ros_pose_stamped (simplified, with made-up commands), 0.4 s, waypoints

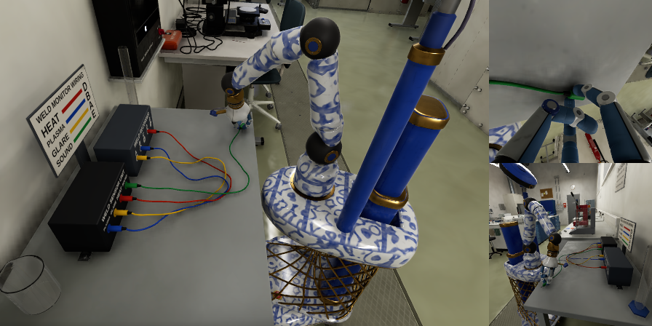R 395 -154 14, -4 -41 -91, -8 -91 41, 21, tips 0 28 102, 13 6 148, -12 5 147. Base. Camera 131 776 650, 19 -74 -65, -95 -30 7
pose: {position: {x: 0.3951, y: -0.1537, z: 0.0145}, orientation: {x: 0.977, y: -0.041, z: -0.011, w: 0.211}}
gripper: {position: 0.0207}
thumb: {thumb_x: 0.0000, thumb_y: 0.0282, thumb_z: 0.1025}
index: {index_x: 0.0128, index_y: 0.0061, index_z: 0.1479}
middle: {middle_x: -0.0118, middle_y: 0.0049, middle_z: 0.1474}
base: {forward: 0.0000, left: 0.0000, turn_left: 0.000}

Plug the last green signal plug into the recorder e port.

pose: {position: {x: 0.3951, y: -0.1531, z: 0.0219}, orientation: {x: 0.978, y: -0.015, z: -0.007, w: 0.207}}
gripper: {position: 0.0052}
thumb: {thumb_x: 0.0000, thumb_y: 0.0281, thumb_z: 0.1020}
index: {index_x: 0.0033, index_y: 0.0016, index_z: 0.1438}
middle: {middle_x: -0.0013, middle_y: 0.0016, middle_z: 0.1431}
